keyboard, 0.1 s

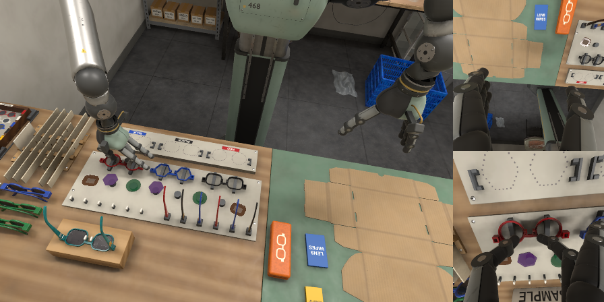R -293 771 551, -1 100 0, 99 1 -16, 29, tips 0 -25 145, 23 100 132, 0 22 146, -23 100 132. L 399 488 448, 0 100 0, -99 0 16, 126, tips 0 76 145, 23 -74 147, 0 -74 147, -23 -74 147. Base. Camera 815, 6 79 61, 100 -8 0

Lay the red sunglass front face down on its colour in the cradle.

R> f4 w1
